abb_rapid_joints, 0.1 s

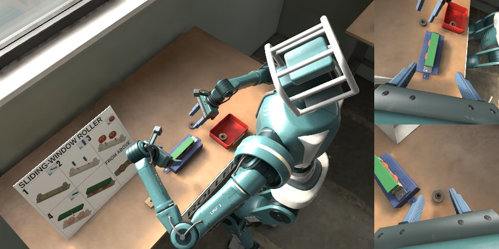R joints 39 24 -59 119 -145 79 22, 418 17 49, 39 45 -80, 75 -66 0, 58. L joints 34 61 -24 107 -75 98 -60, 381 259 133, -15 -56 -81, -98 15 8, 90. Torso joints 406. Base. Camera -43 771 1311, 31 -47 -83, -84 -54 -1
T_ROB_R: MoveAbsJ [38.6,24.3,-58.6,119.1,-144.8,78.8,22.5], vmax, fine, tool0;
T_ROB_R: g_MoveTo 58.1;
T_ROB_L: MoveAbsJ [33.7,60.6,-23.5,107.4,-74.9,98.3,-60.4], vmax, fine, tool0;
T_ROB_L: g_MoveTo 89.7;
Set_torso [405.7];
Set_base [0.0,0.0,0.0];

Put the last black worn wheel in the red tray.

T_ROB_R: MoveAbsJ [37.8,23.3,-60.0,116.1,-146.7,76.5,21.6], vmax, fine, tool0;
T_ROB_R: g_MoveTo 55.1;
Set_base [-0.1,-0.1,0.0];
